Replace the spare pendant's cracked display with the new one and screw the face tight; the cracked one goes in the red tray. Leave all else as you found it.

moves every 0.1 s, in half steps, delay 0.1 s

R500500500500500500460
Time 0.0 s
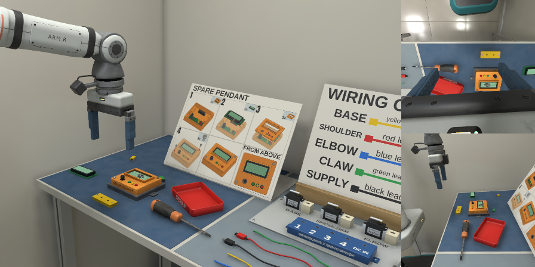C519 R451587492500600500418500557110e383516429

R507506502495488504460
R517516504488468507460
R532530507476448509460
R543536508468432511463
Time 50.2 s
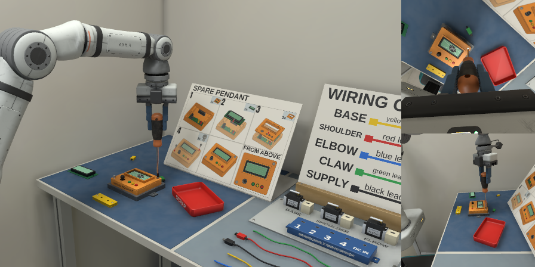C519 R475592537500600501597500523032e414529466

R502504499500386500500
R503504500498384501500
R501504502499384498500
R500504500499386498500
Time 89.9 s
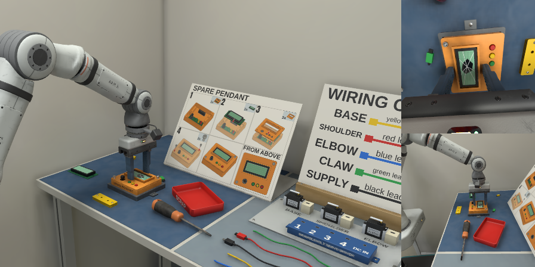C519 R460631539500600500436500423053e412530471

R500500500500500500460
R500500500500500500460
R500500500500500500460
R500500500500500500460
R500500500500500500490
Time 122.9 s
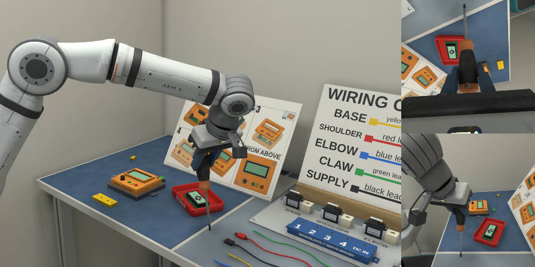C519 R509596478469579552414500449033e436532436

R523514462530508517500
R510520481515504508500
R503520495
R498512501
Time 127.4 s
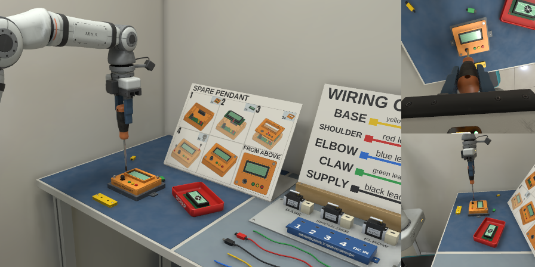C519 R449587538500600500573500432032e401523459

R491506511500492500500
R497502503500498500500
hold
hold
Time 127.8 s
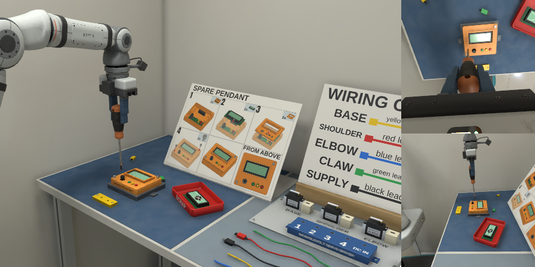C519 R447588540500600500577500436032e400523460

R487504487
R474510478
R474510478
R486512486
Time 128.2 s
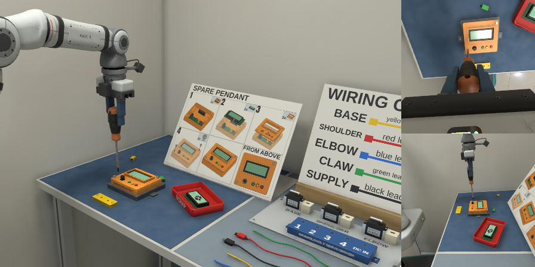C519 R443589537500600500577500436032e398521456

R496516495
R499514498
hold
hold
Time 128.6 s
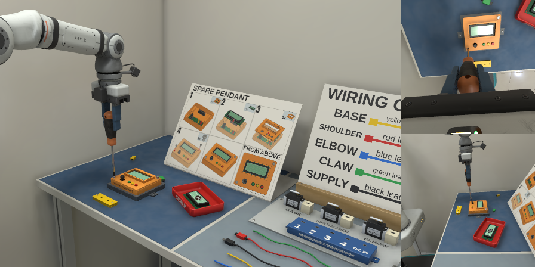C519 R442592536500600500577500436032e397521455

hold
R500504500498546501500
R500504500498594501500
R500504500500612500500
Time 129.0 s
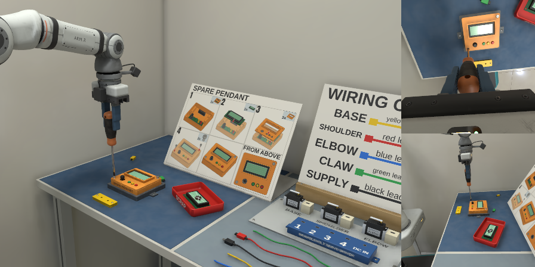C519 R442592536500600500561500420032e397521456

R500504500500614500500
R500504500498614501500
R500504500498614501500
R500504500500614500500
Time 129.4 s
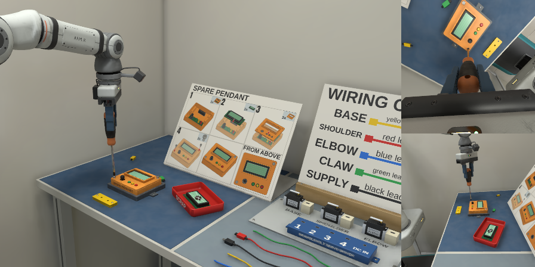C519 R442592536500600500481500402032e397521456

R500504500500614500500
R500504500500614503500
R500504500500614503500
R500504500500614500500
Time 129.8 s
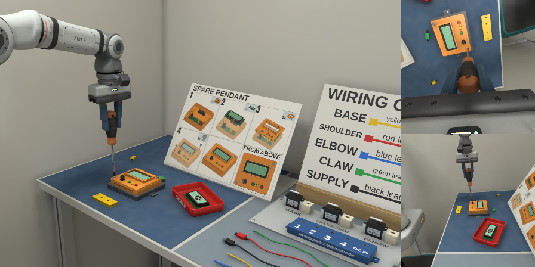C519 R442592536500600500414500449032e397521455

R500504500500614500500
R500504500498614501500
R500504500500614503500
R500504500500614500500
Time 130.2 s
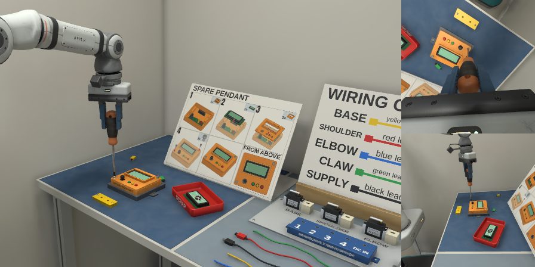C519 R442592536500600500405500530032e397521455

R500504500500616500500
R500504500498616501500
R500504500500614503500
R500504500500614500500
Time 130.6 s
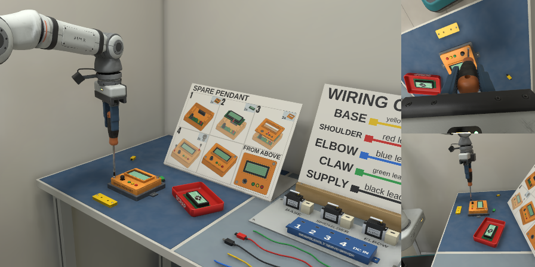C519 R442592536500600500460500591032e397521455

R500504500500614500500
R500504500500614500500
R502504499501614502500
R500504500500614500500
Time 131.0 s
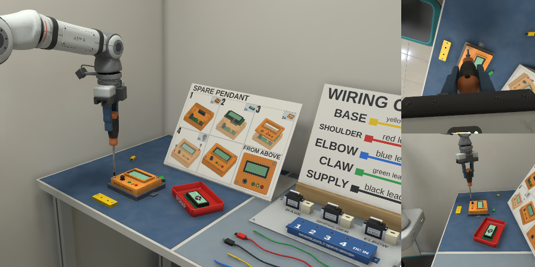C519 R442592536501600500541500591032e397521455

R500504500498614501500
R500504500498614501500
R500504500500614500500
R500504500500616500500
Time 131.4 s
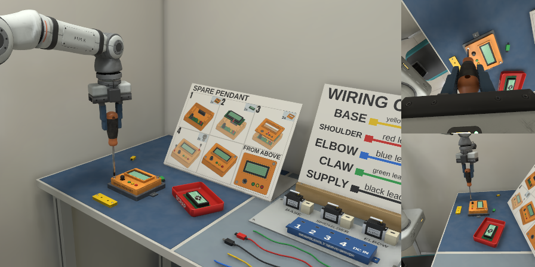C519 R442592536500600500595500530032e397521455

R500502500498608501500
R500496500498568501500
R500490500498516501500
R499490498500454500500
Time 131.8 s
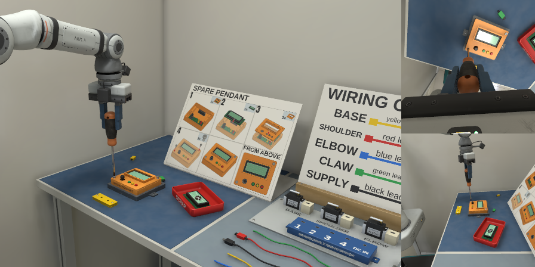C519 R442592536500600500595500470032e397521456

R502496499501408502500
R502500499500386500500
R500500500500382500500
R500498500500382500500
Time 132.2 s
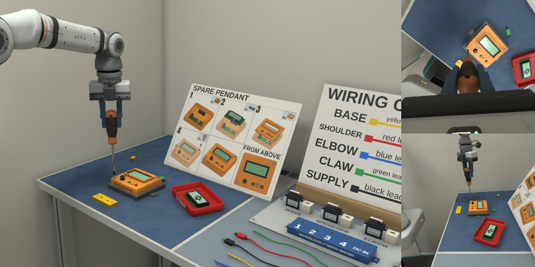C519 R442591536500600500593500536032e397521455

R500498500500382500500
R500500500500382500500
R500500500500382500500
R500498500500382500500
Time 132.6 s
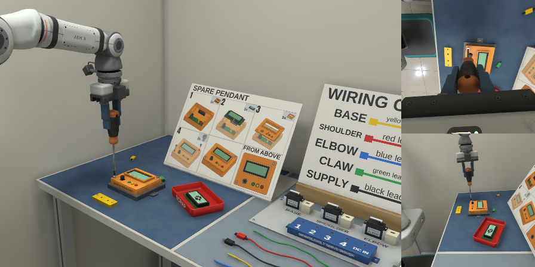C519 R442591536500600500531500595032e397521455

R500498500500382500500
R500500500500380500500
R500500500500380500500
R500500500500382500500
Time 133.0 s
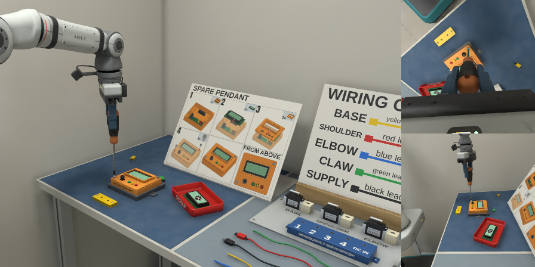C519 R442591536500600500446500584032e397521455

R499498498500382500500
R499498498500382500500
R500500500500382500500
R500500500499380498500
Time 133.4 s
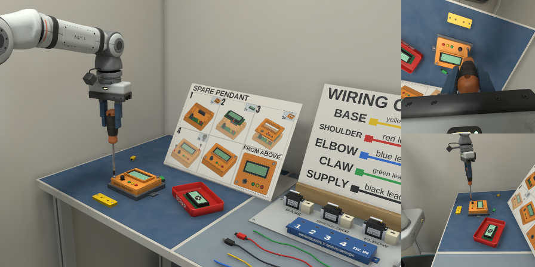C519 R442591536500600500401500511032e397521455

R500500500499380498500
R500498500500382500500
R500498500501382502500
R500500500500382500500
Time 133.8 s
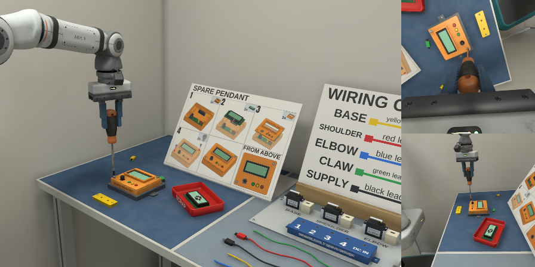C519 R442591536500600500429500430032e398521456

R499500498502390499500
R500506500500430500500
R502510499500482500500
R500510500500544500500
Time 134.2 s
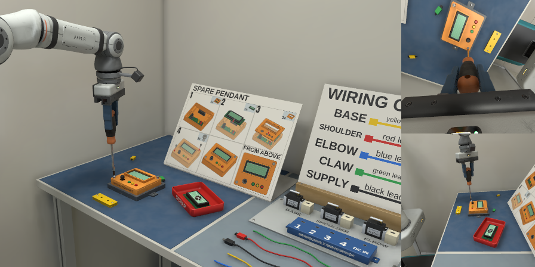C519 R442592536500600500484500401032e397521456

R499504498500594500500
R500504500500616500500
R500504500500620503500
R500504500501620502500
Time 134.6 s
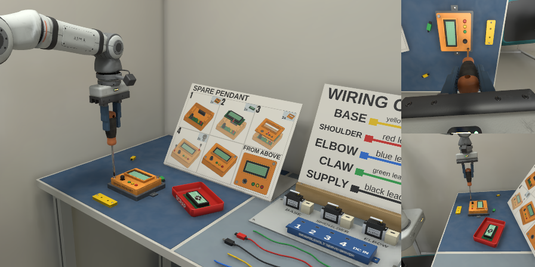C519 R442592536500600500426500432032e397521455

R500504500500622500500
R500504503498622501500
R501504502498620501500
R500504500500620500500
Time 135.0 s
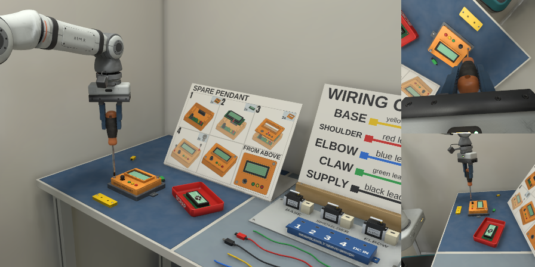C519 R442592536500600500401500515032e398521456

R500504500500622500500
R500504500500622500500
R500504500500620500500
R500504500500620500500
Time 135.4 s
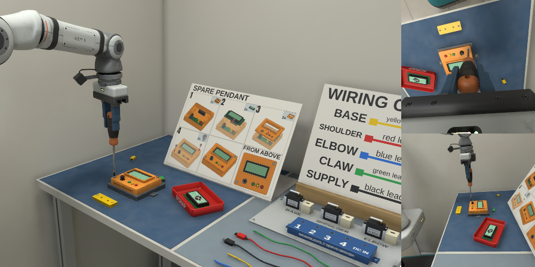C519 R442592536500600500449500586032e397521455

R500504500500622500500
R500504500500622500500
R500504500500620500500
R500504500500620500500
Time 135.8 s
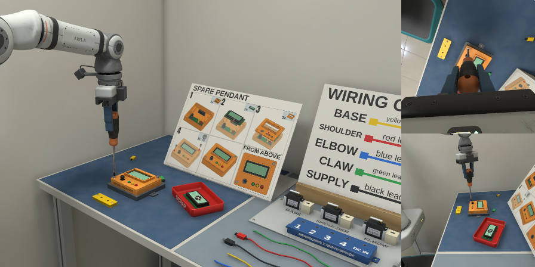C519 R442592536500600500535500594032e397521455

R500504500500622500500
R500504500500622500500
R500504500500620500500
R500504500500620500500
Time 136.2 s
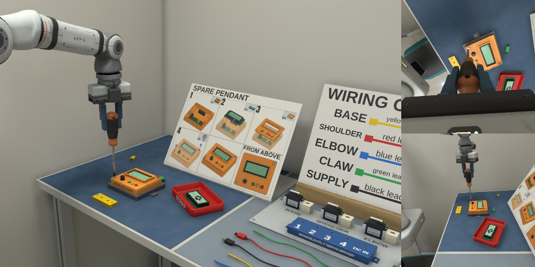C519 R442592536501600500595499532032e397521455

R500504500500612500500
R500504500498572501500
R500504500498528501500
hold
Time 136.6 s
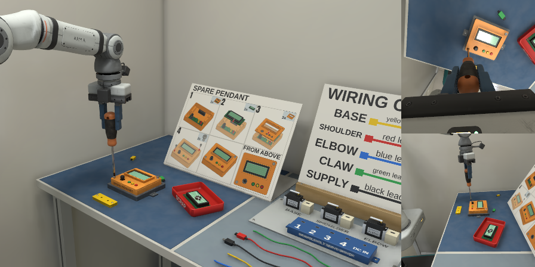C519 R442592536500600500595500469032e397521456

hold
R500496500
R500490500500492500500
R500488500500452500500
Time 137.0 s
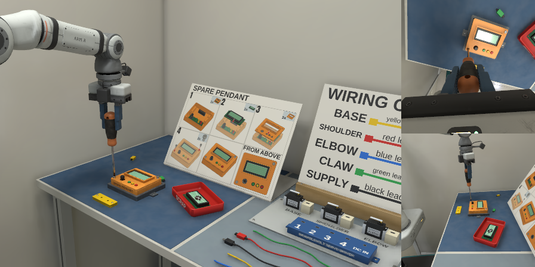C519 R442592536500600500595500469032e397521455

R499494498500408500500
R500500500500386500500
R500500500500382500500
R500498500500382500500
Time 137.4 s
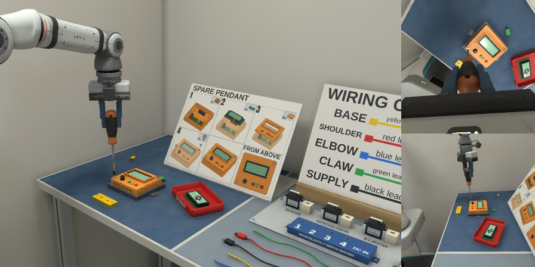C519 R442591536501600500593499536032e397521455

R499498498498382501500
R502498499498382501500
R502500499500380500500
R500500500500380500500
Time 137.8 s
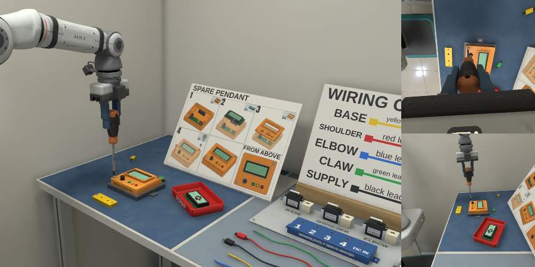C519 R442591536500600500531500595032e397521455

R499500498500382500500
R500500500500382500500
R500498500500382500500
R500498500500382500500
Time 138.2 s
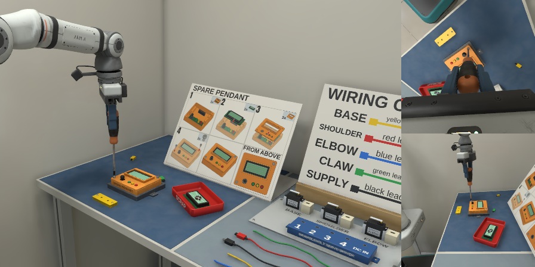C519 R442591536500600500446500584032e397521455

R500500500500380500500
R500500500500380500500
R500498500500382500500
R500498500500382500500
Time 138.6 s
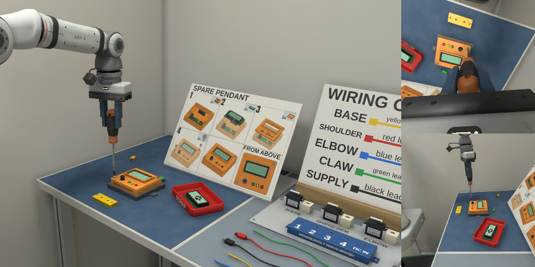C519 R442591536500600500401500511032e397521455

R500500500500382500500
R500500500500382500500
R500500500500380500500
R499498498502380499500
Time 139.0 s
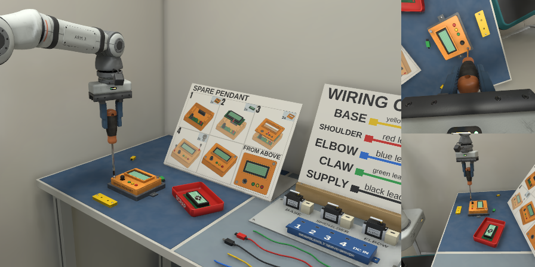C519 R442591536500600500429499430032e398521456

R499500498502390499500
R500506500500432500500
R501512502500482500500
R500508500500544500500
